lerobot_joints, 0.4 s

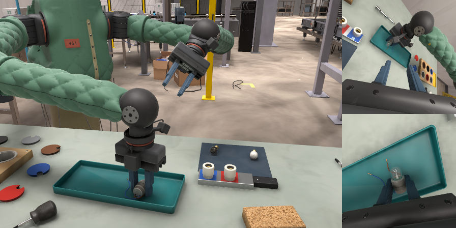R joints 88 25 -96 62 -89 83 -82, 1007 -168 868, 0 -1 -100, 87 49 -1, 29. L joints 81 37 -73 93 -80 52 -155, 902 5 1070, 25 -75 -61, -51 -64 58, 40. Torso joints 625. Camera 1509 -431 1292, -76 53 -38, 58 82 -1
{"right_j1.pos": 87.7, "right_j2.pos": 24.7, "right_j3.pos": -96.2, "right_j4.pos": 61.8, "right_j5.pos": -89.5, "right_j6.pos": 82.7, "right_j7.pos": -82.3, "right_grip.pos": 26, "left_j1.pos": 81.0, "left_j2.pos": 36.8, "left_j3.pos": -73.4, "left_j4.pos": 92.9, "left_j5.pos": -79.8, "left_j6.pos": 51.6, "left_j7.pos": -155.1, "left_grip.pos": 36, "t1.pos": 625.2}

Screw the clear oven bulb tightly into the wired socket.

{"right_j1.pos": 87.8, "right_j2.pos": 24.7, "right_j3.pos": -96.2, "right_j4.pos": 61.8, "right_j5.pos": -89.5, "right_j6.pos": 82.7, "right_j7.pos": -82.3, "right_grip.pos": 42, "left_j1.pos": 81.0, "left_j2.pos": 36.9, "left_j3.pos": -73.5, "left_j4.pos": 93.1, "left_j5.pos": -79.8, "left_j6.pos": 51.6, "left_j7.pos": -155.0, "left_grip.pos": 36, "t1.pos": 625.2}
